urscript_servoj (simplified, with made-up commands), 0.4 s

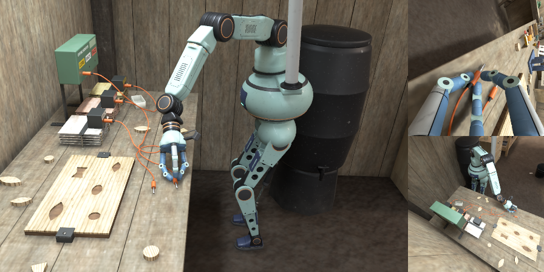R joints -47 69 67 84 35 -63, 378 656 839, -11 78 -62, 82 43 39, 14, tips 0 -13 148, 16 9 146, -11 9 149. Torso joints 310. Base. Camera 326 1684 1529, -3 -88 -47, -100 2 3
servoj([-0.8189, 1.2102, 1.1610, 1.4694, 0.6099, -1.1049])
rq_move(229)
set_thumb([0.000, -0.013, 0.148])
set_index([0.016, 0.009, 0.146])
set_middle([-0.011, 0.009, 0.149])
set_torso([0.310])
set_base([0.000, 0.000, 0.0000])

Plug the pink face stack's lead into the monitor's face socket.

servoj([-0.8191, 1.2132, 1.1575, 1.4682, 0.6083, -1.1034])
rq_move(254)
set_thumb([0.000, -0.009, 0.147])
set_middle([-0.005, -0.001, 0.145])
